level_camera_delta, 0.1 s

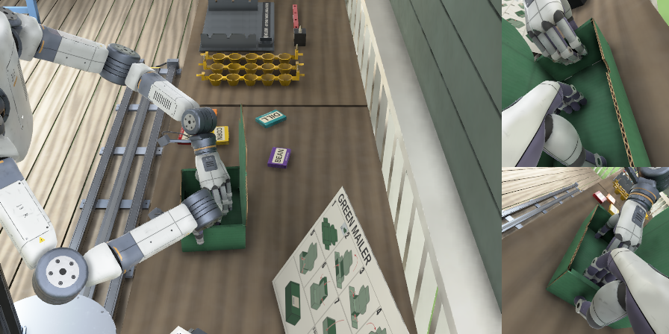R -138 1093 1201, 0 100 9, -6 -9 99, 17, tips 16 34 121, 20 65 123, 4 66 123, -12 70 122, -27 72 109. L -127 1119 1356, 1 100 -1, -32 1 95, 82, tips 13 4 124, 20 -94 125, 3 -91 124, -13 -94 122, -28 -96 107. Base. Camera 1135, -1 59 81, 100 1 0

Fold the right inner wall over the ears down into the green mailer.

R500512500511499503485t503525490i500490498m500498499r500500500l500500500 L498520504501501502496t502495501i501501501m500497501r500499500l500500500 B500500500
